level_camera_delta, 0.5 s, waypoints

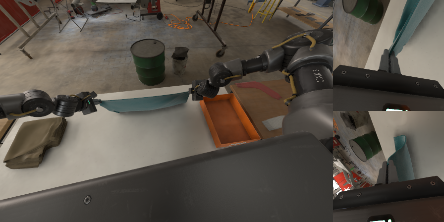R 157 538 487, -16 76 63, 5 64 -77, 3. L -408 537 403, 7 74 66, 32 61 -72, 3. Base. Head -12 58. Camera 777, 0 85 53, 100 0 0

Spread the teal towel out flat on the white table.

R508555443500500499497 L508556442500497495498 B500500500 E501500
